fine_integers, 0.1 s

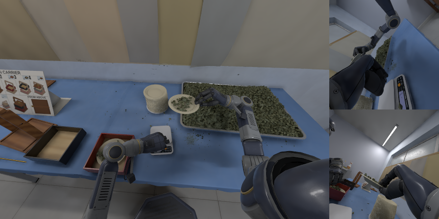R 490 -265 983, 19 89 -41, 19 38 91, 0, tips 15 35 124, 23 47 125, 6 47 124, -10 43 56, -22 42 51. L 361 -70 847, 33 -45 -83, 10 89 -44, 0, tips 21 -44 80, 17 -48 124, 6 -43 74, -10 -40 66, -22 -39 60. Base. Head -12 47. Camera 111 -19 1382, 67 -14 -73, -21 -98 0
48953,-26474,98337,4022,25621,16718,0,1514,3495,12369,2273,4736,12462,619,4705,12354,-1038,4301,5617,-2225,4157,5055,36096,-7015,84723,255,27166,-6566,0,2086,-4429,8010,1723,-4755,12444,574,-4319,7414,-981,-4037,6629,-2234,-3862,5977,0,0,0,-2093,8189

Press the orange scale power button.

48933,-26379,98283,4052,25613,16701,0,1696,4607,12010,2223,4555,12376,531,4164,12073,-1071,4244,5578,-2172,4157,5090,36595,-7624,82765,278,27132,-6500,0,2108,-4401,8036,1696,-4731,12474,572,-4318,7404,-984,-4035,6670,-2204,-3836,6002,22,-7,1,-2084,8188
